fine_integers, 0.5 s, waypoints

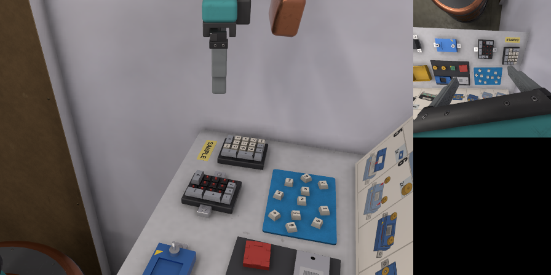R 620 85 300, 0 0 -100, 0 100 0, 110. Camera 623 -497 566, -4 82 -57, 100 3 -1
62049,8478,30016,2,-31410,8,11000

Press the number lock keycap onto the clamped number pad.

64330,8584,27811,2,-31410,8,11000
